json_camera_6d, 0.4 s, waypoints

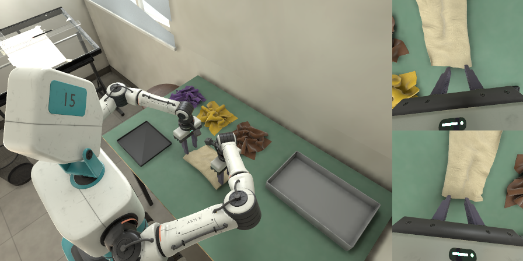R 128 206 1104, 7 65 76, 73 -55 40, 44. L -27 86 1221, 8 64 76, -73 56 -40, 44. Base. Camera 1025, -7 -65 -76
{"right": {"position": [0.128, 0.206, 1.104], "rotation": [-0.677, -0.525, 0.516, 0.732, -0.548, 0.404], "gripper": 0.044}, "left": {"position": [-0.027, 0.086, 1.221], "rotation": [0.680, 0.525, -0.512, -0.730, 0.556, -0.399], "gripper": 0.044}, "base": [0.000, 0.000, 0.000]}

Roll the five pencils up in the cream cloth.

{"right": {"position": [0.130, 0.216, 1.118], "rotation": [-0.679, -0.524, 0.515, 0.731, -0.551, 0.402], "gripper": 0.044}, "left": {"position": [-0.023, 0.097, 1.235], "rotation": [0.680, 0.524, -0.513, -0.729, 0.559, -0.396], "gripper": 0.044}, "base": [0.000, 0.000, 0.000]}
